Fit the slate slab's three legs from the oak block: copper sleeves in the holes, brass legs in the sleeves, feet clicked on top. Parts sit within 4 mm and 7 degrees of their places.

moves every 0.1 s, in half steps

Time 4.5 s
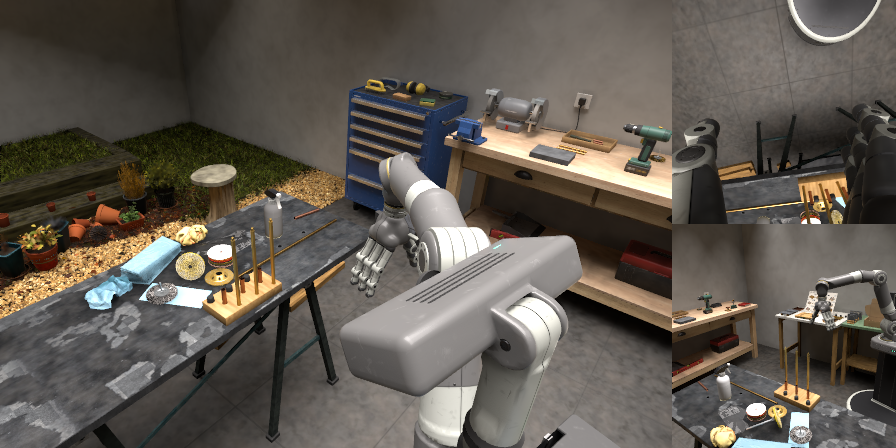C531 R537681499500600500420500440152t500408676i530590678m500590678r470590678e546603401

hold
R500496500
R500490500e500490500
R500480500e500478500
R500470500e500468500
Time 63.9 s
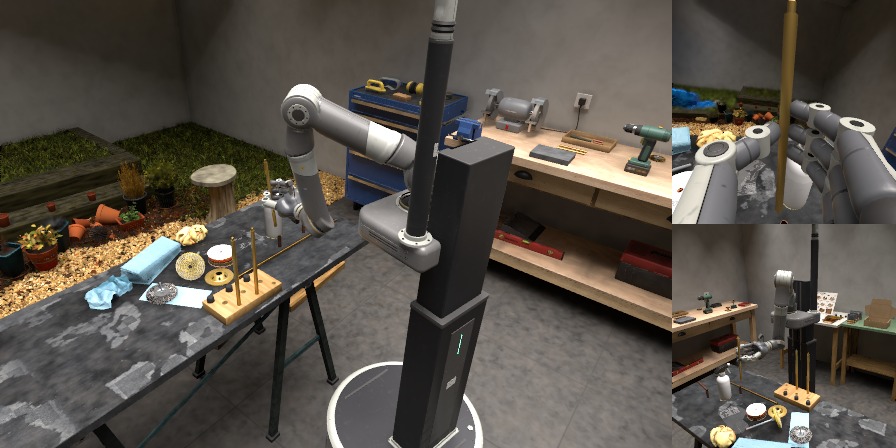C531 R444695633435502576575490565006t500484675i530514678m500514678r470514678e476596568

R520530514503496503500
R511516505
hold
hold
hold
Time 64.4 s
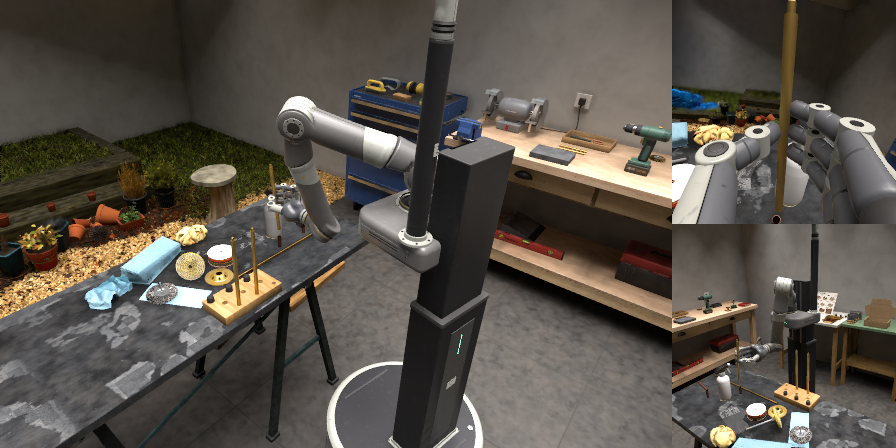C531 R447699635433500575574490566006t500484675i530514678m500514678r470514678e473603568

R494514493505500494500
R490530489511500490500
R488534488511500490500
R489528491509500491500
R494518493
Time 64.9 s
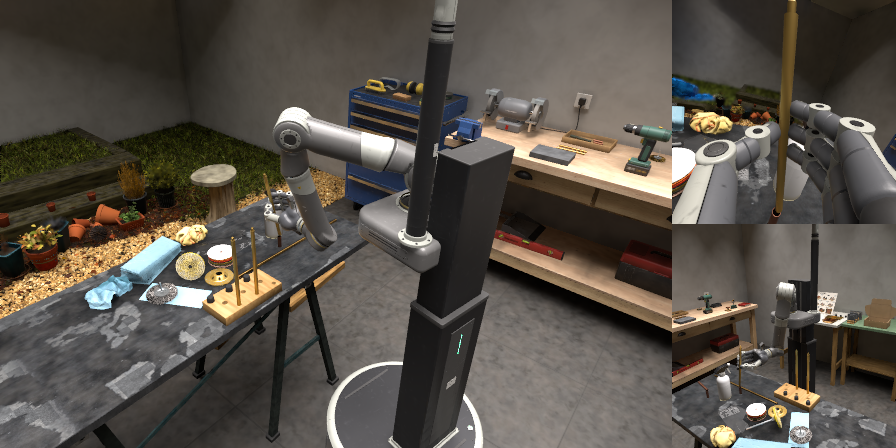C531 R445706632433499575573479565006t500484675i530514678m500514678r470514678e471610566

R499510497
R497504497
R495502496
R498502499
R505502504497500503500
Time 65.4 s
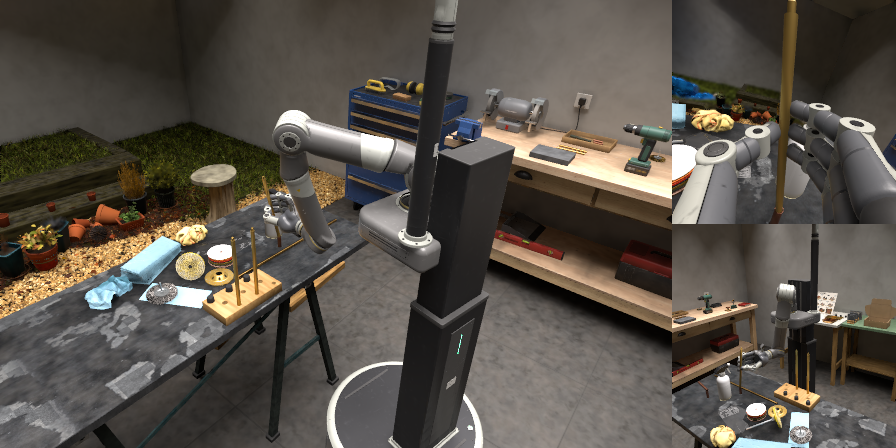C531 R444708632433500575573479565006t500484675i530514678m500514678r470514678e470612565

R513502510492500507500
R519502515488500512500
R521508521486498516500
R521514521486500516500
R518524515490500513500
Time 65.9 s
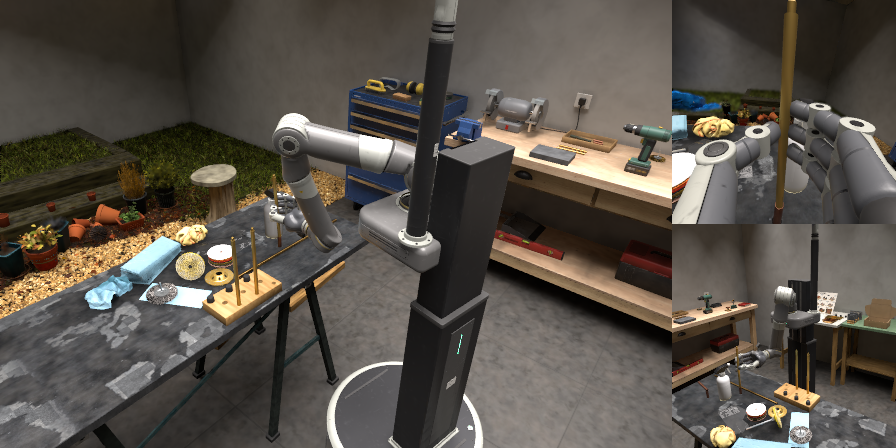C531 R449710636433500575574496567006t500484675i530514678m500514678r470514678e470616569

R509532509494500508500
R505540504t500522490r500487495e494544508
R502542501e495540511
R501538498
R501532498
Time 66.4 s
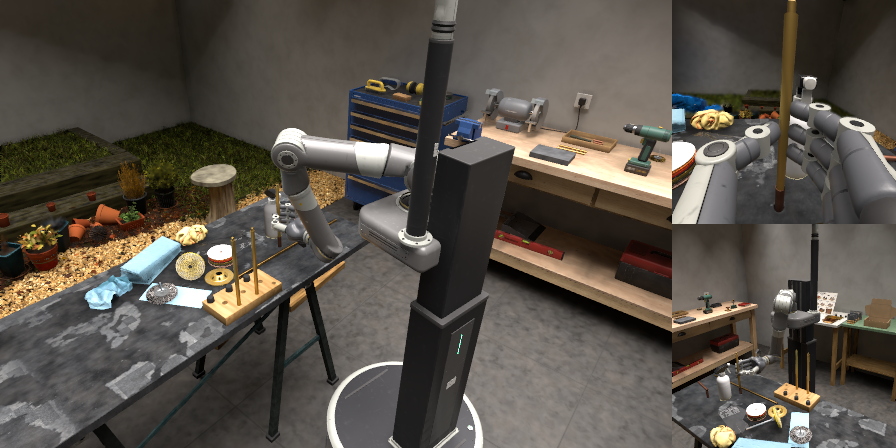C531 R450720637433499575575499567006t500484675i530514678m500514678r470514678e468627570

R500524500
R500516500
R500508500
hold
hold
Rt500511496i500493498m500494498r500493498
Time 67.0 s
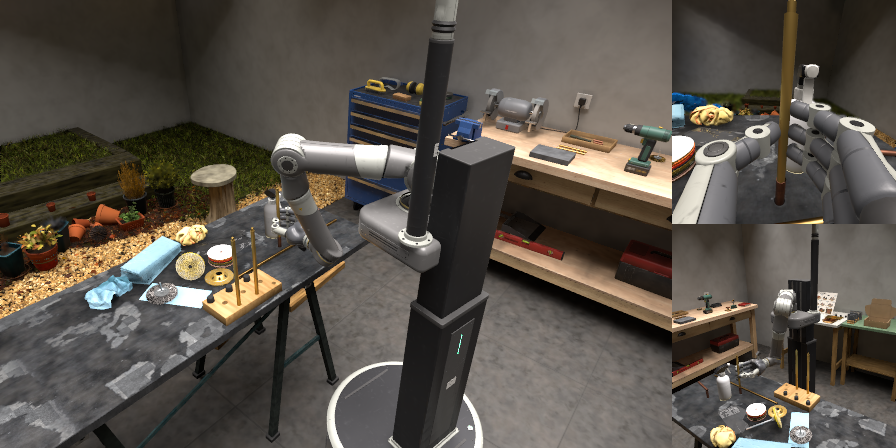C531 R450724637433499574574499567007t500484675i530514678m500514678r470514678e468631570

Rt500500499i500499500m500499500r500499500
Rt500499500i500501500m500502500r500501500
Rt500498500i500503500m500503500r500503500
Rt500497500i500504500m500504500r500504500
Rt500495500i500506500m500505500r500506500
Rt500495500
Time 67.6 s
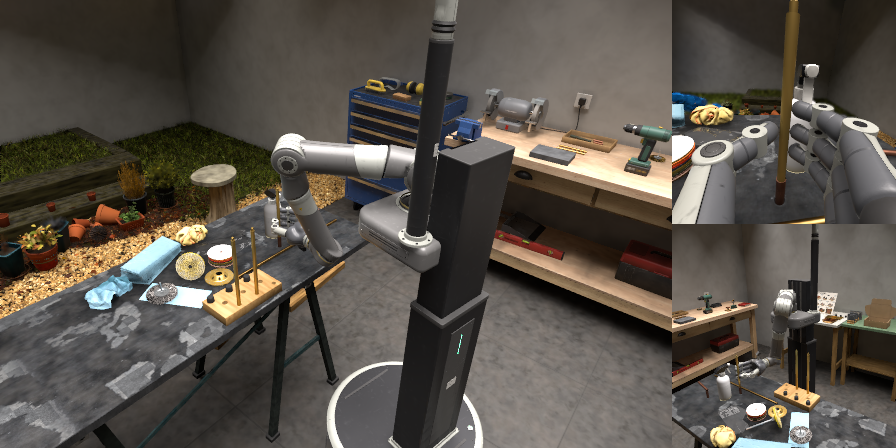C531 R450724637433500574574499567013t500481676i530518679m500518678r470518678e468631570

Rm500503500
hold
hold
R508500493
R520500480
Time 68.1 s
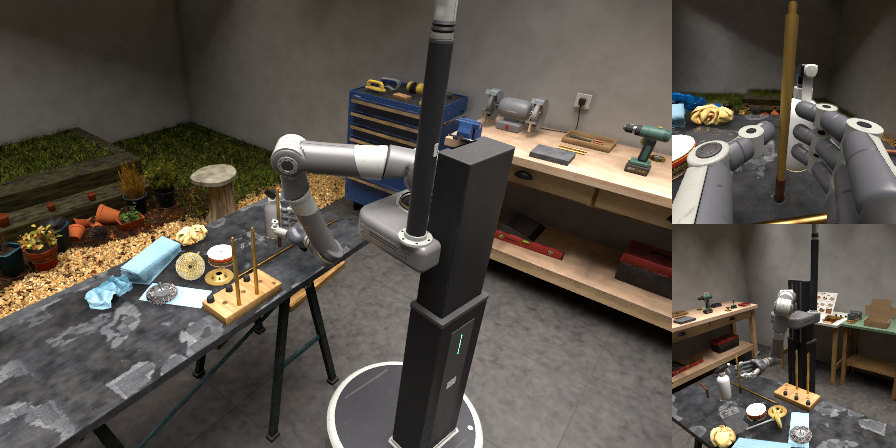C531 R451724636433500575575499567021t500477676i530522679m500521678r470522678e468631570

R530500467
R536500459
R519500454494500495500t500497500i500503500m500503500r500503500e500486480
R480502452485502484500e505430522
R447502447476500476500t500497500
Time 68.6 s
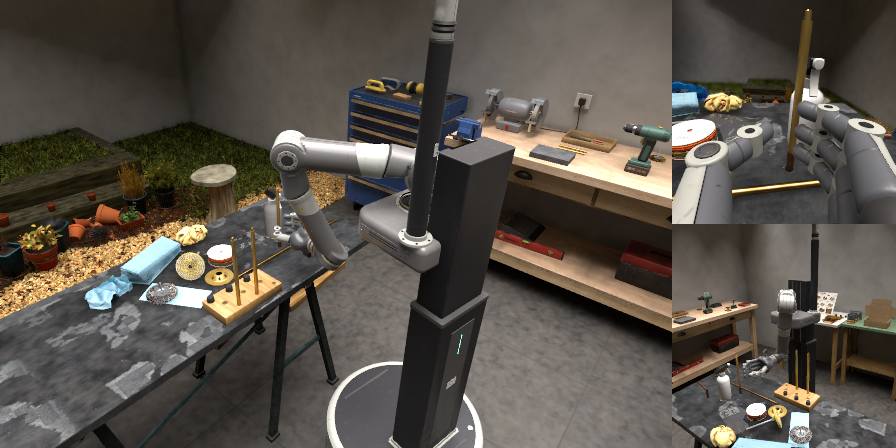C531 R453725624434511575575498566026t500475676i530524679m500524678r470524679e468627566

R429500439468492468500
R426496436465482465500e545362566
R430490442468474464500e554370564
R439488450474464466500e559386559
R452484456478454470500e559408553
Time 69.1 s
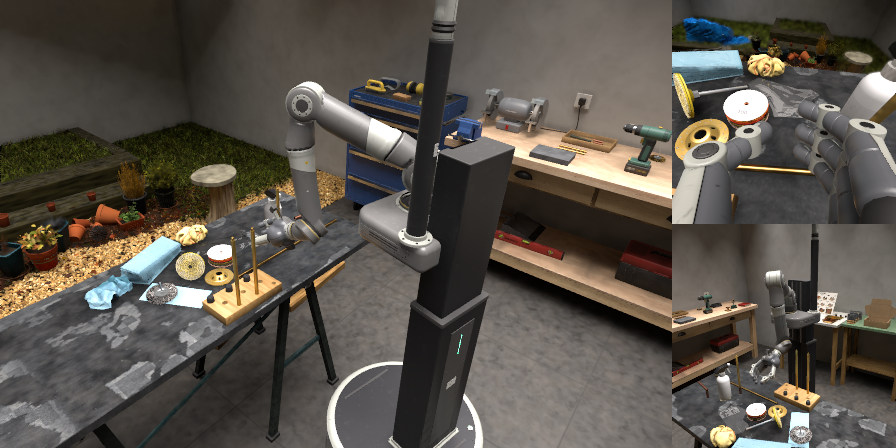C531 R434725608430549552558497582027t500473676i530525679m500524678r470524679e479595580

R467482465485448476500e555424544
R481480469491442485500
R493482471494440493500e546466563
R504484471497442501500e541484569
R514484469499442508500e538502576
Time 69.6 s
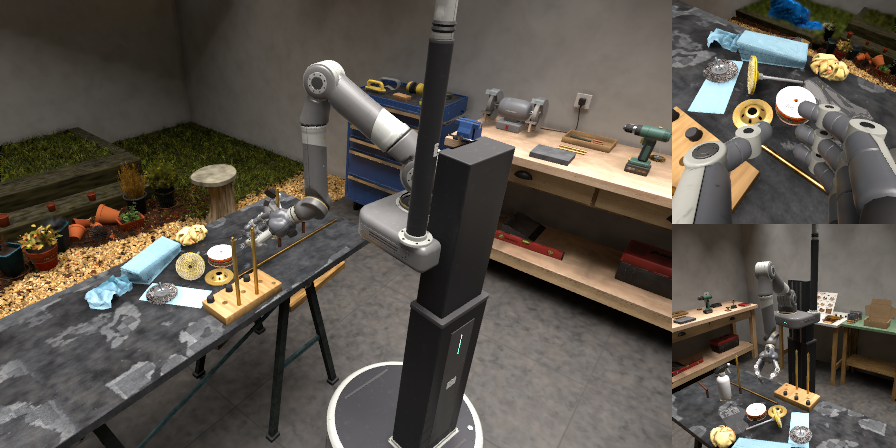C531 R430720597418556509509497600028t500473676i530525679m500524678r470525679e491582593

R522486462497444516500
R528488453496446524500
R534492443490450531500
R540496435486454535500
R545498424483458538500e498598572
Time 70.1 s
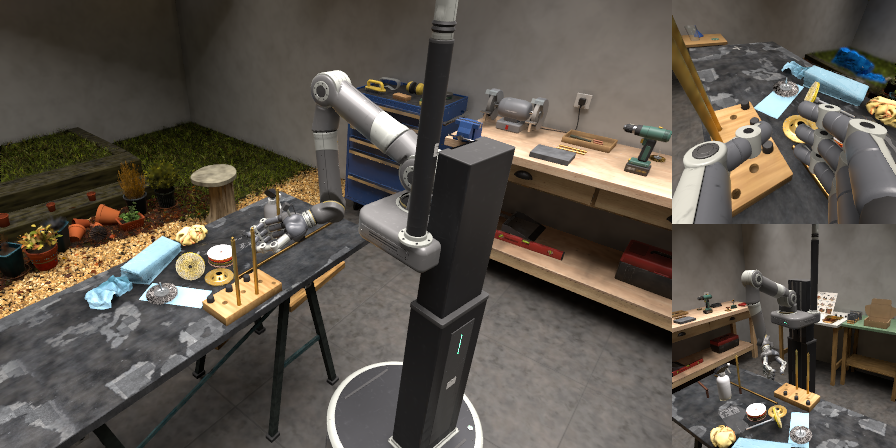C531 R439717581411533467465498594028t500473676i530525679m500524678r470525679e496593613

R547500416480464539500e497612565
R542502416478474538500e496620553
R536504431481482533500e499606541
R525504450486488522500e500580524
R517502468490492513500
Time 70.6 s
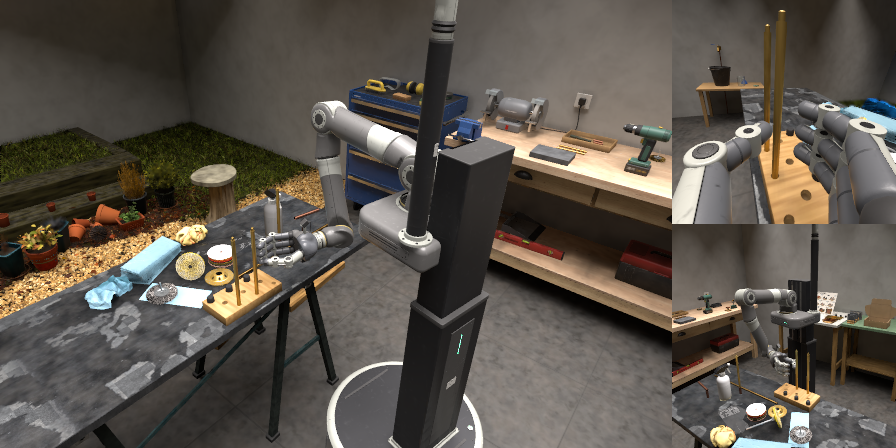C531 R448716562415502448448499585028t500473676i530525679m500524678r470525679e495620625

R508502486495496506500
hold
hold
R494500495i500498500m500499500r500499500
R485500489t500506498i500495499m500496499r500496499
